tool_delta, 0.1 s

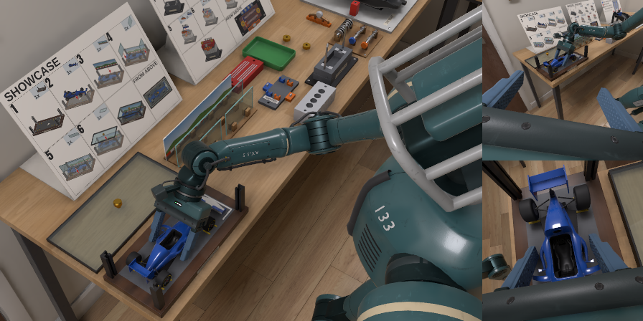R -163 1070 680, -34 79 -51, -83 1 55, 76. L -6 828 228, -26 26 93, 94 30 18, 110. Base. Camera 1109, -1 76 65, 100 1 0

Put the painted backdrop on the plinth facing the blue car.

R500500500500500500504 L500500500
